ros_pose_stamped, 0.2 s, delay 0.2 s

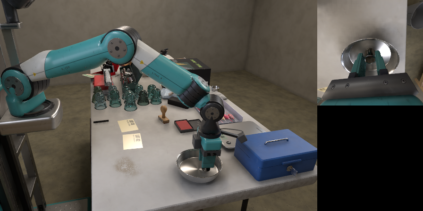R 765 -345 50, 0 0 -100, -17 -98 0, 27. Camera 455 -919 538, 23 88 -42, 97 -25 0
pose: {position: {x: 0.7651, y: -0.3454, z: 0.0495}, orientation: {x: -0.996, y: 0.087, z: 0.002, w: 0.000}}
gripper: {position: 0.0271}

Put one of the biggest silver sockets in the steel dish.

pose: {position: {x: 0.7649, y: -0.3454, z: 0.0469}, orientation: {x: -0.996, y: 0.087, z: 0.000, w: -0.001}}
gripper: {position: 0.0000}
